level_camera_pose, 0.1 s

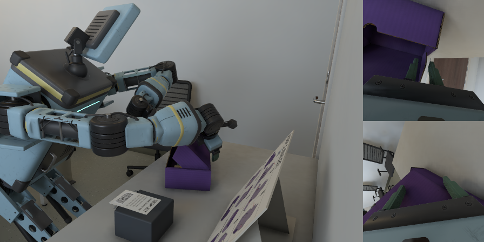R 109 407 1028, 7 72 69, 48 58 -66, 96. L 15 399 1115, 85 52 -8, 7 4 100, 27. Base. Camera 510, 1 29 96, 100 -4 0
R527602507507572569548558434096 L504600529585552492507504600027 B500500500

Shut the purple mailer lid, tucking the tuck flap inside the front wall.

R527602507507573568548558434096 L503600529585552492507504600031
